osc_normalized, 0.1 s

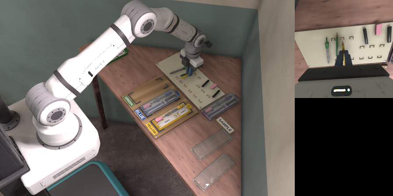R 716 8 44, -1 0 -100, -4 -100 0, 6. Base. Camera -39 -668 1151, 36 49 -80, 80 -60 0

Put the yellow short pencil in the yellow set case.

[-0.072, -0.044, 0.042, 0.000, 0.000, 0.000, 1.00, 0.000, 0.000, 0.000]
